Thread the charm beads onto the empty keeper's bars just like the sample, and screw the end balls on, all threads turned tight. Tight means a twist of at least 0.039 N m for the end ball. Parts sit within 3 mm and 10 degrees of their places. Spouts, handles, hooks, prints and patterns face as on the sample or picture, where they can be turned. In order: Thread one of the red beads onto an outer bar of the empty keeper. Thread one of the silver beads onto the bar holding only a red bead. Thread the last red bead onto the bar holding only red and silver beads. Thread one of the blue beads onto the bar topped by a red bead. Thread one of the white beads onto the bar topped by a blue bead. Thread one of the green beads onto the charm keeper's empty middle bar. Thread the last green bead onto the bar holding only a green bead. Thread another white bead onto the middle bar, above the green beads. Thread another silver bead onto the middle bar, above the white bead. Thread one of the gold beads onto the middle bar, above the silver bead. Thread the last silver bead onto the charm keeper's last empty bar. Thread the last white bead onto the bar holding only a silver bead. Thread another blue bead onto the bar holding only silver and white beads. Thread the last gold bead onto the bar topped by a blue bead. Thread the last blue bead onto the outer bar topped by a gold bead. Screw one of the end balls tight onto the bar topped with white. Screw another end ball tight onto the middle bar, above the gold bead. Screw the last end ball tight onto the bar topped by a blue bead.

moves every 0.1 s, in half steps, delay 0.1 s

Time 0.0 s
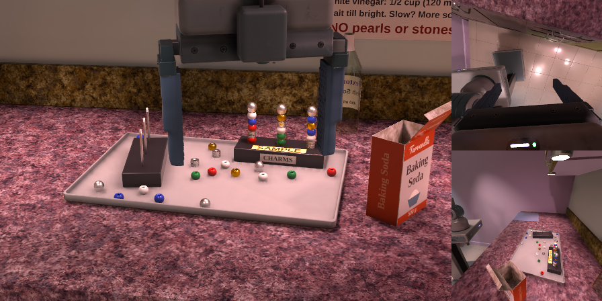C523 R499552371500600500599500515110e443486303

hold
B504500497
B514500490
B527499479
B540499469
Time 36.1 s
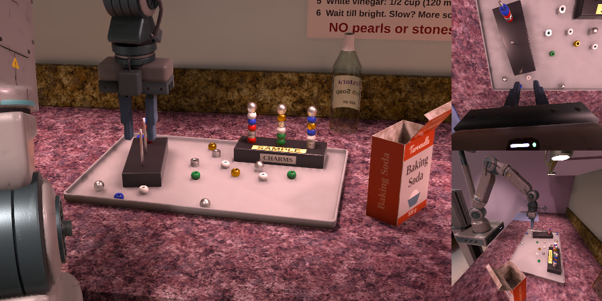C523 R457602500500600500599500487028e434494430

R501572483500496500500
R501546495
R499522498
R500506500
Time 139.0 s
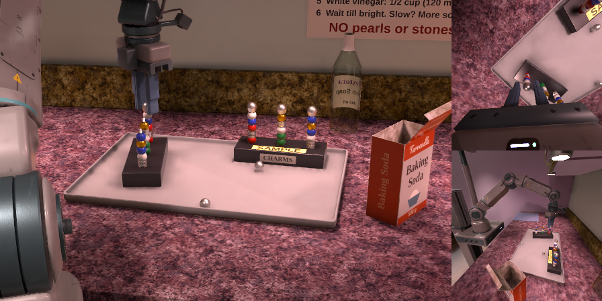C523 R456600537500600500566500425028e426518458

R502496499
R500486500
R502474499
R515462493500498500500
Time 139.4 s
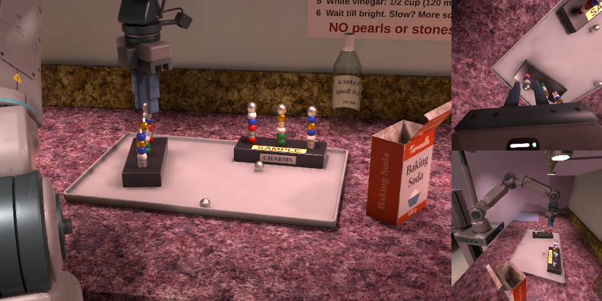C523 R456599537500600500566500425028e427517457

R532456488500494500500
R559474478500484500500
R581500472498476501500
R591520469498468501500
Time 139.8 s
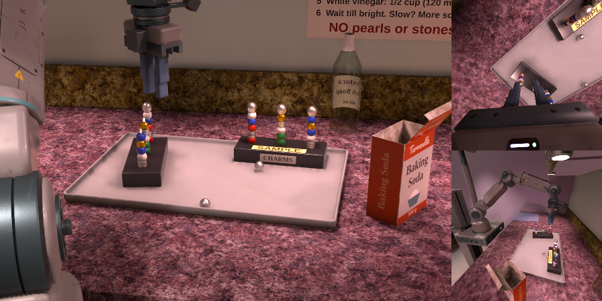C523 R463592535500600501570500429028e430514455

R591532469500462500500
R588540468500458500500
R586544469500458500500
R585550470500460500500e546512507
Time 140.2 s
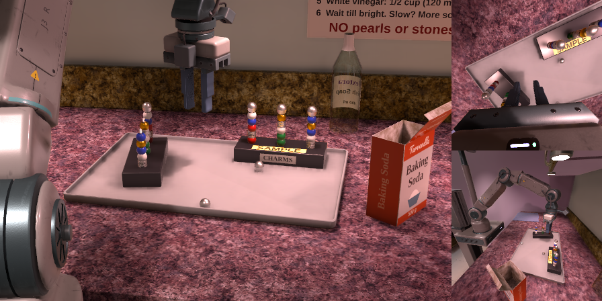C523 R482598528500600500587500451028e442513455

R582552469500464500500e545516508
R575552474502472499500
R567550476502480499500
R546538484500490500500
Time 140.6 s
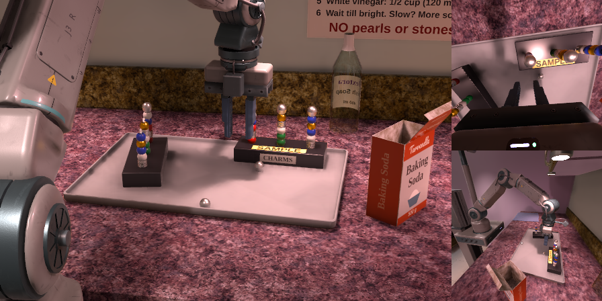C523 R500609522500600500597500475028e452516456

R527526491
R510514497
hold
R500498500
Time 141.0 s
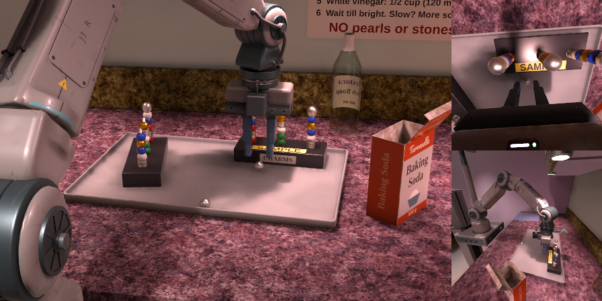C523 R507616519500600500598501479028e457519458

hold
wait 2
R500514500500498500500
R500528500
R500530500
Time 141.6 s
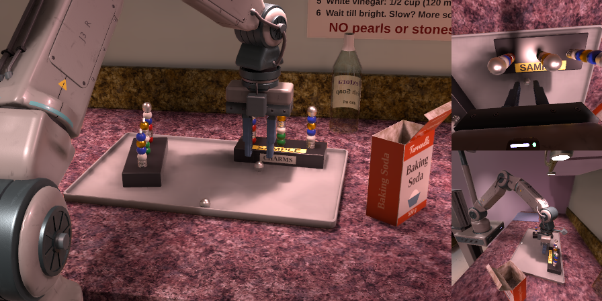C523 R507617519500600500598500480028e457519458

R500524500
R499516498
R500510500500500500485
hold
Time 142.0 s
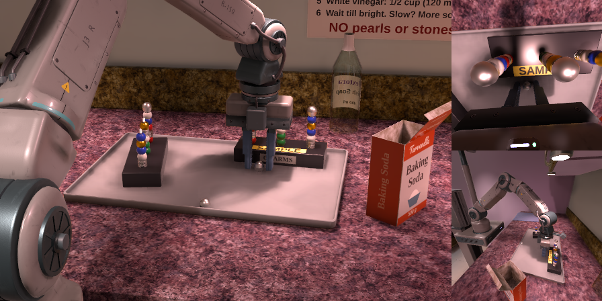C523 R507622519500600500598500480028e458521459

hold
hold
R502498499500500500494
R500486500
R496472500500496500500
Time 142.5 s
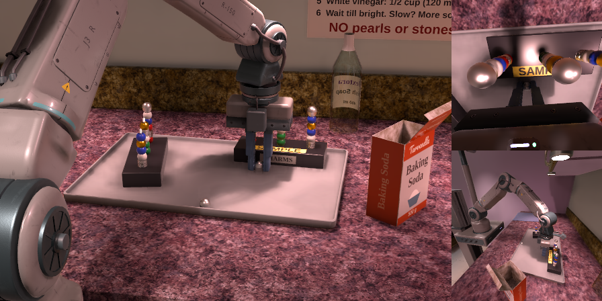C523 R507622519499600500598501480017e458522459

R478452502500478500500
R459438501500456500500
R445440502499432498500
R444454503499412498500
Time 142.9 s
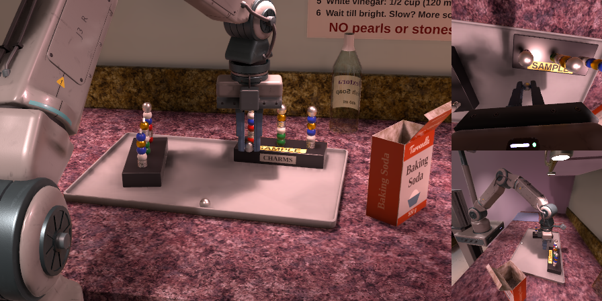C523 R501611520500600500600500503017e456516455

R446466507500404500500e487472475
R449470505499404503500
R451474504498404501500
R455476503500404500500
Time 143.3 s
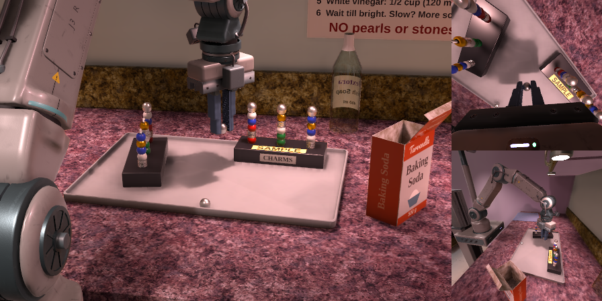C523 R489604521500600500573500568017e453509450

R455478503500404500500
R454478504500404500500
R451480504500404500500
R451480504498404501500
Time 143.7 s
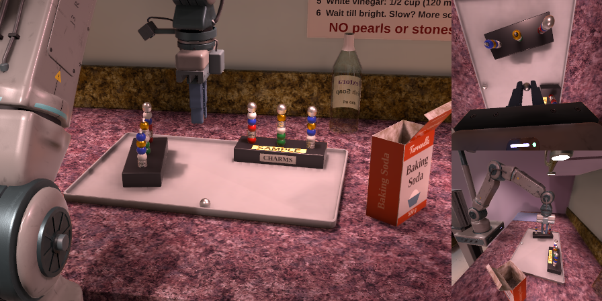C523 R479599522500600500509500600017e453505445

R446478504499404503500e495488487
R440478506501406502500
R429478506500414500500
R427478507500428500500
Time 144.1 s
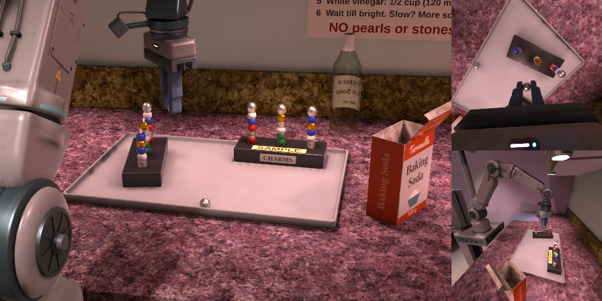C523 R467594522500600500442500581017e453503442

R442488505500456500500
R463498504500482500500
R482502501
hold
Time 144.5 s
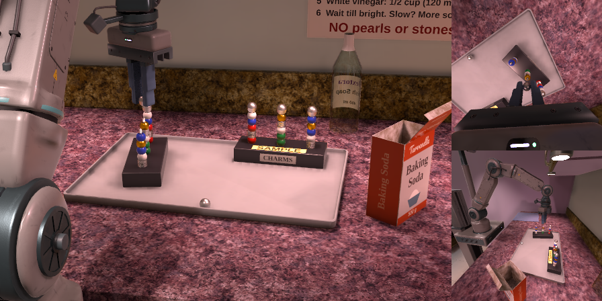C523 R456592523500600500421500562017e450501441

R500500500501500502500
hold
R502500499500500500500
R502502499
R500512500
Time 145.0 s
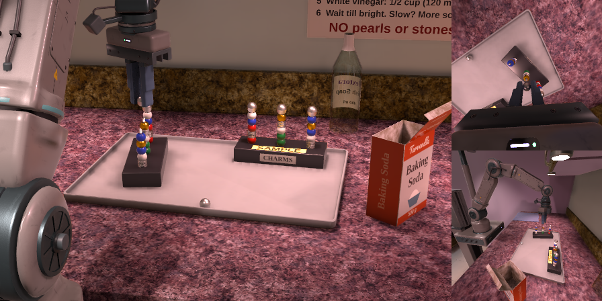C523 R456592523500600500421499562017e450501441

R500522500
R500524500
R502520499
R502516499
